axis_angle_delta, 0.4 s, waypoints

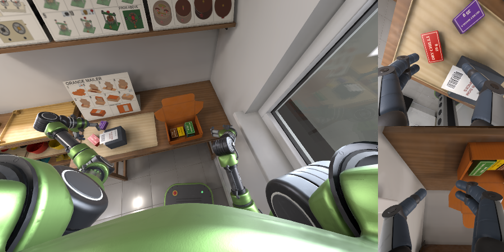R 465 -197 993, 70 13 -71, -26 96 -8, 55, tips 0 -37 145, 12 35 146, -12 35 147. L 487 618 939, 6 12 -99, 59 -81 -6, 81, tips 0 49 145, 12 -48 147, -12 -49 147. Base. Head -2 60. Camera 100 0 1665, 50 -2 -87, -3 -100 0

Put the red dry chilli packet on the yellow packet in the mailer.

right position: 0.0 0.0 0.0; rotation: 0.69 -0.54 -0.48 0.1; gripper: 5.5; thumb: 0.0 0.0 0.0; index: 0.0 0.0 0.0; middle: 0.0 0.0 0.0
left position: -0.1 3.5 -4.5; rotation: -0.40 0.14 0.90 17.7; gripper: 8.1; index: 0.0 0.0 0.0; middle: 0.0 0.0 0.0
base: 0.0 0.0 0.0
head: -0.2 -0.2
